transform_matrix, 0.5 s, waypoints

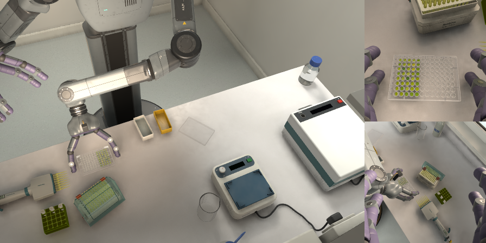R 420 -388 386, 60 50 -63, 77 -58 27, 151, tips 22 -87 176, 22 87 176, -22 87 176, -22 -87 176. L 494 -256 37, 70 0 -72, 0 -100 0, 144, tips 22 82 176, 22 -82 176, -22 -82 176, -22 82 176. Camera 1127 -255 1123, -50 28 -82, 41 91 6
right matrix: 0.229 0.767 0.599 0.420 0.643 -0.581 0.498 -0.388 0.730 0.271 -0.627 0.386; gripper: 0.151; thumb: 0.022 -0.087 0.176; index: 0.022 0.087 0.176; middle: -0.022 0.087 0.176; ring: -0.022 -0.087 0.176
left matrix: 0.718 0.003 0.696 0.494 0.001 -1.000 0.003 -0.256 0.696 -0.002 -0.718 0.037; gripper: 0.144; thumb: 0.022 0.082 0.176; index: 0.022 -0.082 0.176; middle: -0.022 -0.082 0.176; ring: -0.022 0.082 0.176

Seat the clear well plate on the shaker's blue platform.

right matrix: 0.230 0.767 0.599 0.420 0.643 -0.581 0.498 -0.388 0.730 0.271 -0.627 0.387
left matrix: 0.722 -0.001 0.692 0.494 -0.001 -1.000 0.000 -0.256 0.692 -0.001 -0.722 0.029; gripper: 0.141; thumb: 0.022 0.078 0.176; index: 0.022 -0.078 0.176; middle: -0.022 -0.079 0.176; ring: -0.022 0.078 0.176
